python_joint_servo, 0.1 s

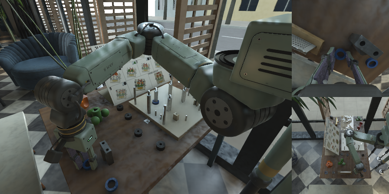R joints 16 104 -91 127 -79 81 -10, 479 285 19, 0 0 -100, -86 -50 0, 31. Torso joints 611. Base. Camera 162 317 422, 64 -55 -54, -66 -75 -1
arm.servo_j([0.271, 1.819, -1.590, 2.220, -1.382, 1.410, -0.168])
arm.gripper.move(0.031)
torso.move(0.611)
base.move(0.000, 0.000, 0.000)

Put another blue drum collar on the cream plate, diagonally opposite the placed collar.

arm.servo_j([0.272, 1.821, -1.584, 2.220, -1.376, 1.413, -0.169])
arm.gripper.move(0.021)
